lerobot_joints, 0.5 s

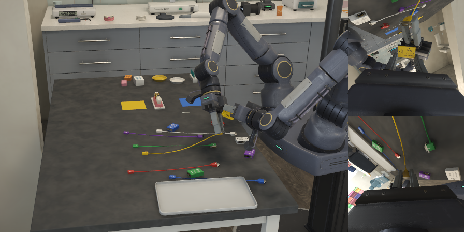R joints -6 40 24 103 7 29 62, 442 89 905, 4 66 -75, -69 -52 -50, 18. L joints 33 25 18 118 59 67 10, 400 97 977, 12 -98 -17, 87 2 49, 44. Torso joints 438. Camera 1091 1427 1616, -31 -86 -41, -94 34 1
{"right_j1.pos": -5.7, "right_j2.pos": 39.6, "right_j3.pos": 24.2, "right_j4.pos": 103.0, "right_j5.pos": 7.2, "right_j6.pos": 28.9, "right_j7.pos": 61.6, "right_grip.pos": 16, "left_j1.pos": 32.7, "left_j2.pos": 24.7, "left_j3.pos": 18.4, "left_j4.pos": 118.4, "left_j5.pos": 59.3, "left_j6.pos": 66.6, "left_j7.pos": 10.1, "left_grip.pos": 40, "t1.pos": 437.9}

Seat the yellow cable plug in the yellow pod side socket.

{"right_j1.pos": 33.9, "right_j2.pos": 60.1, "right_j3.pos": 53.9, "right_j4.pos": 108.9, "right_j5.pos": 26.4, "right_j6.pos": 23.9, "right_j7.pos": 38.1, "right_grip.pos": 0, "left_j1.pos": 30.4, "left_j2.pos": 28.8, "left_j3.pos": 19.2, "left_j4.pos": 117.4, "left_j5.pos": 61.3, "left_j6.pos": 62.5, "left_j7.pos": 8.4, "left_grip.pos": 31, "t1.pos": 438.0}
